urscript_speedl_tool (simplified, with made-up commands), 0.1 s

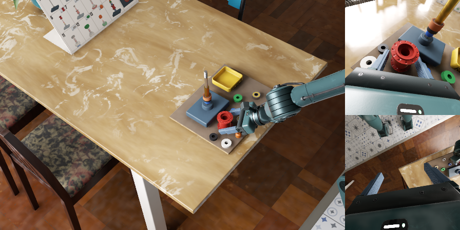R 507 1209 1313, 0 100 0, -79 0 -61, 110. L 47 1541 1190, -84 49 23, 26 0 97, 69. Camera 1573, -7 78 63, 100 9 0

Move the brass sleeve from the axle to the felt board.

right: speedl(in_tool([0.000, 0.000, 0.000, 0.00, 0.00, 0.00]), a=5)
right: rq_move(0)
left: speedl(in_tool([0.099, 0.000, -0.068, 0.00, 0.00, 0.00]), a=5)
left: rq_move(96)
